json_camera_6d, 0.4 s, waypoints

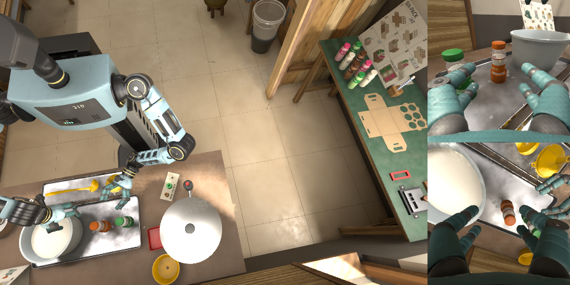R -586 301 924, 0 37 93, 79 -57 22, 60, tips 19 -38 131, 19 39 131, -19 39 131, -19 -38 131. L -469 275 1063, -45 87 -20, -89 -43 16, 68, tips 19 42 131, 19 -42 131, -19 -42 131, -19 42 131. Base. Camera 1192, 0 -36 -93
{"right": {"position": [-0.586, 0.301, 0.924], "rotation": [-0.608, -0.737, 0.293, 0.794, -0.566, 0.222], "gripper": 0.060, "thumb": [0.019, -0.038, 0.131], "index": [0.019, 0.039, 0.131], "middle": [-0.019, 0.039, 0.131], "ring": [-0.019, -0.038, 0.131]}, "left": {"position": [-0.469, 0.275, 1.063], "rotation": [-0.053, -0.252, -0.966, -0.889, -0.428, 0.160], "gripper": 0.068, "thumb": [0.019, 0.042, 0.131], "index": [0.019, -0.042, 0.131], "middle": [-0.019, -0.042, 0.131], "ring": [-0.019, 0.042, 0.131]}, "base": [0.000, 0.000, 0.000]}

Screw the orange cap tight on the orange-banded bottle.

{"right": {"position": [-0.603, 0.290, 0.920], "rotation": [-0.609, -0.740, 0.286, 0.793, -0.565, 0.227], "gripper": 0.060, "thumb": [0.019, -0.038, 0.131], "index": [0.019, 0.039, 0.131], "middle": [-0.019, 0.039, 0.131], "ring": [-0.019, -0.039, 0.131]}, "left": {"position": [-0.468, 0.273, 1.063], "rotation": [-0.047, -0.255, -0.966, -0.890, -0.428, 0.157], "gripper": 0.068, "thumb": [0.019, 0.043, 0.131], "index": [0.019, -0.042, 0.131], "middle": [-0.019, -0.042, 0.130], "ring": [-0.019, 0.042, 0.131]}, "base": [0.000, 0.000, 0.000]}
